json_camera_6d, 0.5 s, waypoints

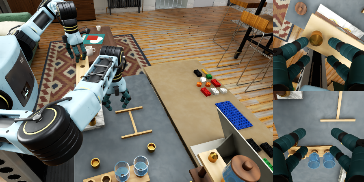R -84 52 690, -2 75 66, 96 -16 21, 41, tips 19 -28 131, 19 29 131, -19 29 131, -19 -28 131. L -296 -172 838, -3 73 68, 70 50 -51, 32, tips 18 24 131, 19 -24 131, -19 -24 131, -19 24 131. Base. Camera 731, 2 -75 -67
{"right": {"position": [-0.084, 0.052, 0.690], "rotation": [-0.266, -0.640, 0.720, 0.964, -0.162, 0.212], "gripper": 0.041, "thumb": [0.019, -0.028, 0.131], "index": [0.019, 0.029, 0.131], "middle": [-0.019, 0.029, 0.131], "ring": [-0.019, -0.028, 0.131]}, "left": {"position": [-0.296, -0.172, 0.838], "rotation": [0.715, -0.460, 0.527, 0.699, 0.501, -0.510], "gripper": 0.032, "thumb": [0.018, 0.024, 0.131], "index": [0.019, -0.024, 0.131], "middle": [-0.019, -0.024, 0.131], "ring": [-0.019, 0.024, 0.131]}, "base": [0.000, 0.000, 0.000]}

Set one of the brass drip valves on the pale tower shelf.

{"right": {"position": [-0.084, 0.052, 0.690], "rotation": [-0.266, -0.640, 0.721, 0.964, -0.162, 0.212], "gripper": 0.041, "thumb": [0.019, -0.029, 0.131], "index": [0.019, 0.029, 0.131], "middle": [-0.019, 0.029, 0.130], "ring": [-0.019, -0.029, 0.131]}, "left": {"position": [-0.295, -0.176, 0.835], "rotation": [0.715, -0.461, 0.526, 0.699, 0.501, -0.510], "gripper": 0.032, "thumb": [0.018, 0.025, 0.131], "index": [0.019, -0.024, 0.131], "middle": [-0.019, -0.023, 0.131], "ring": [-0.019, 0.024, 0.131]}, "base": [0.000, 0.000, 0.000]}
